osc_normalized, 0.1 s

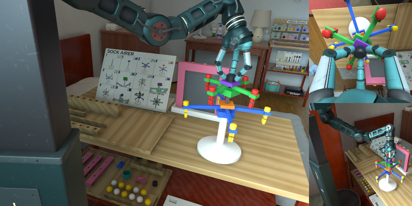R 256 -543 1092, 0 0 -100, 80 60 1, 31, tips 0 -25 152, 20 12 151, -20 12 152. Base. Camera -530 -294 1340, 91 1 -42, 3 -100 3

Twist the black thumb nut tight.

[0.000, 0.004, 0.002, 0.001, 0.000, 0.356, 0.59, 0.000, 0.000, 0.000, 0.000, 0.000, 0.000, 0.000, 0.000, 0.000, 0.000, 0.000, 0.000]
